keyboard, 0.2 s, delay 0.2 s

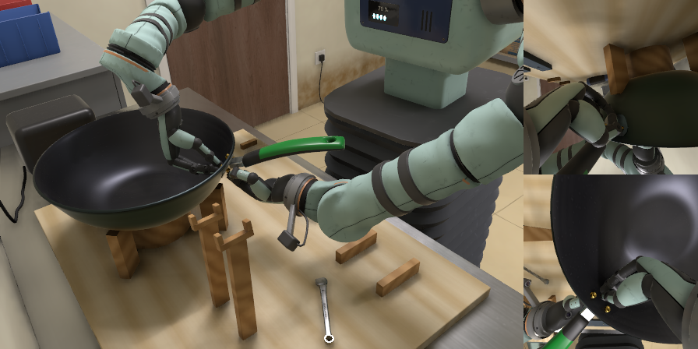R -102 392 620, 86 46 -20, -46 89 7, 0, tips 11 37 104, 18 43 105, 4 44 105. L -85 403 619, -85 -48 22, 18 -66 -73, 0, tips 16 -34 88, 16 -43 90, 5 -36 55. Base. Camera 1397, -4 56 83, 100 7 0

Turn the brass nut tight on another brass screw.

L> r1 s1 thumb -1 7 3 index -1 -9 4 middle 0 0 4
